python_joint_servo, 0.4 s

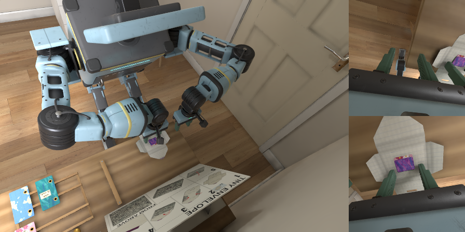R joints 137 15 -105 109 -84 75 -88, 431 -12 16, 1 0 -100, 1 -100 0, 51. L joints 133 38 -98 119 -86 84 -100, 447 136 36, -1 0 -100, 0 -100 0, 50. Torso joints 268. Base. Camera 773 -260 839, -40 40 -83, 50 85 17
right.servo_j([2.384, 0.260, -1.832, 1.910, -1.467, 1.313, -1.536])
right.gripper.move(0.051)
left.servo_j([2.319, 0.661, -1.716, 2.073, -1.508, 1.463, -1.743])
left.gripper.move(0.050)
torso.move(0.268)
base.move(0.000, 0.000, 0.000)

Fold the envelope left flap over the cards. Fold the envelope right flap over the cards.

right.servo_j([2.436, 0.370, -1.829, 1.975, -1.428, 1.330, -1.590])
left.servo_j([2.316, 0.659, -1.716, 2.070, -1.512, 1.459, -1.743])
torso.move(0.269)
